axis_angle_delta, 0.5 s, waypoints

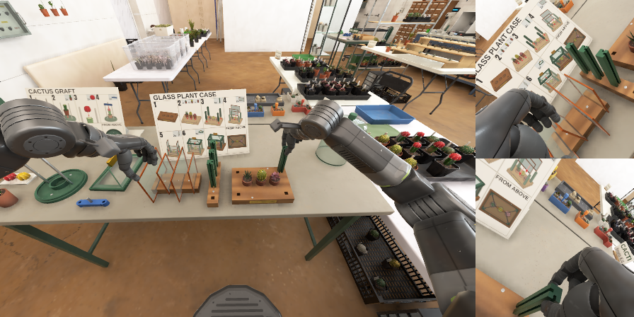R 556 -187 152, 5 0 -100, 100 2 5, 6, tips 16 32 124, 19 62 126, 7 46 63, -10 42 56, -22 42 51. L 419 263 202, 0 0 -100, -94 33 0, 48, tips 15 -15 124, 21 -78 126, 4 -78 126, -12 -78 122, -28 -81 109. Base. Head -1 40. Camera 109 0 537, 72 -1 -69, -1 -100 0

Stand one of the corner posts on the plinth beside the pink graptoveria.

right position: -0.1 0.0 0.9; rotation: 0.05 0.82 0.57 0.1; gripper: 1.8; thumb: -0.1 -1.1 0.0; index: -0.3 1.1 -0.1; middle: 0.0 -0.1 0.4; ring: 0.0 0.0 0.3; little: 0.0 -0.1 0.3
left position: 0.0 0.0 0.0; rotation: -0.27 0.96 0.04 0.1; gripper: 4.8; thumb: 0.0 0.0 0.0; index: 0.0 0.0 0.0; ring: 0.0 0.0 0.0; little: 0.0 0.0 0.0
base: 0.0 0.0 0.0
head: -0.1 0.0
